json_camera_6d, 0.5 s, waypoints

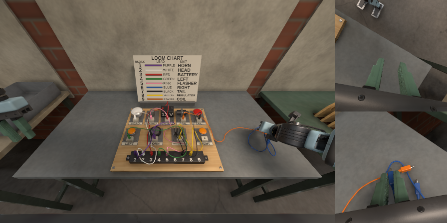R 509 88 582, 36 3 93, 87 34 -35, 11. L -473 80 365, 9 87 48, -95 22 -21, 28. Base. Head 0 45. Camera 547, 0 -71 -70
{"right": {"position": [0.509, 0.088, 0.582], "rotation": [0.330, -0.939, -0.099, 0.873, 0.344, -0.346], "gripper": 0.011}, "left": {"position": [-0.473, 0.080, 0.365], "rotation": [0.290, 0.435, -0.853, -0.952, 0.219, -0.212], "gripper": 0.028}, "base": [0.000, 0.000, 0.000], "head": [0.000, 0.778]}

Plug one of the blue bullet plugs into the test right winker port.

{"right": {"position": [0.587, 0.020, 0.512], "rotation": [0.723, -0.684, 0.093, 0.603, 0.560, -0.569], "gripper": 0.000}, "left": {"position": [-0.473, 0.080, 0.365], "rotation": [0.290, 0.435, -0.853, -0.952, 0.219, -0.212], "gripper": 0.028}, "base": [0.000, 0.000, 0.000], "head": [0.000, 0.778]}
